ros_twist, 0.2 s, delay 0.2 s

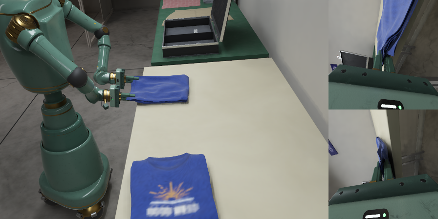R 466 -100 32, 99 1 -15, -15 0 -99, 7. L 467 113 31, 99 1 -15, -15 0 -99, 7. Base. Camera 739 -1676 864, -6 86 -50, 100 2 -9

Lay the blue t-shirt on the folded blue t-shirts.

right_twist: {linear: {x: 0.008, y: -0.004, z: 0.068}, angular: {x: -0.03, y: 0.23, z: 0.01}}
right_gripper: {position: 0.006}
left_twist: {linear: {x: 0.007, y: 0.000, z: 0.065}, angular: {x: 0.03, y: 0.27, z: 0.00}}
left_gripper: {position: 0.007}
cmd_vel: {linear: {x: 0.000, y: 0.000}, angular: {z: 0.00}}
